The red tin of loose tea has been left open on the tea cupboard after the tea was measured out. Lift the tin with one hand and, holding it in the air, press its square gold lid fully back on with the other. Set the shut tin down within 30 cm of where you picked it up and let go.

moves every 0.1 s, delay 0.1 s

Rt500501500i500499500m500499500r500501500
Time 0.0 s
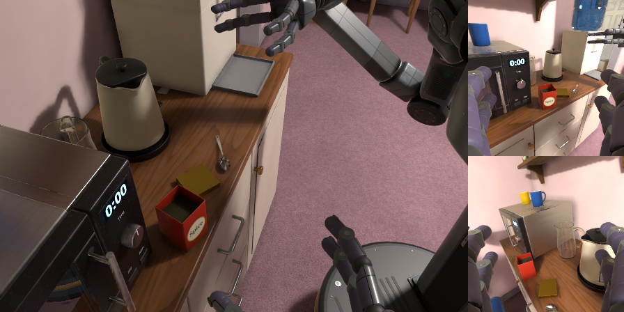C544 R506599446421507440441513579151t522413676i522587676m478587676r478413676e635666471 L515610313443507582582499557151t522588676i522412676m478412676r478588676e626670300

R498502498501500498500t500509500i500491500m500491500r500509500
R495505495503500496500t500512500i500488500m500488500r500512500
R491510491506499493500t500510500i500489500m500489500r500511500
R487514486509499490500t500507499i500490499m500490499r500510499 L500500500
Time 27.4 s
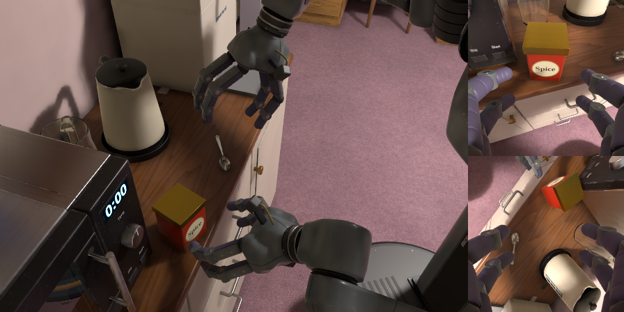C544 R499624407461590484417457463101t522440676i522560676m478560676r478440676e563590513 L494662362433557548558500581095t522557675i522443676m478443676r478557676e631672308

hold
hold
hold
hold
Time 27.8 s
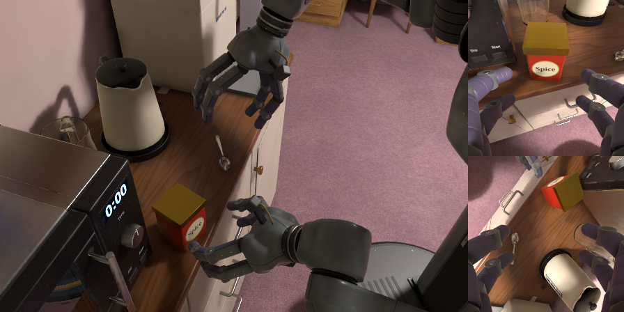C544 R499623407461590484417457463101t522440676i522560676m478560676r478440676e563590513 L494662362433557548558500581095t522557675i522443676m478443676r478557676e631672308

hold
hold
hold
hold
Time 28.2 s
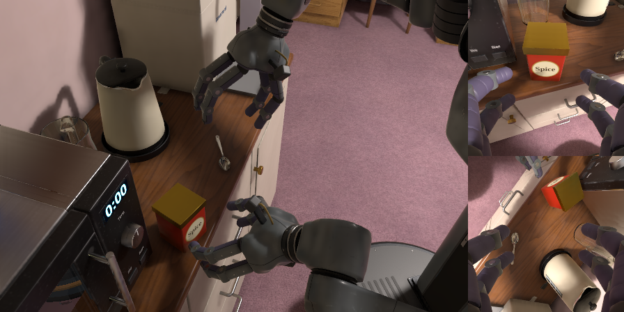C544 R499623407461590484417457463101t522440676i522560676m478560676r478440676e563590513 L494662362433557548559500581095t522557675i522443676m478443676r478557676e631672308

done
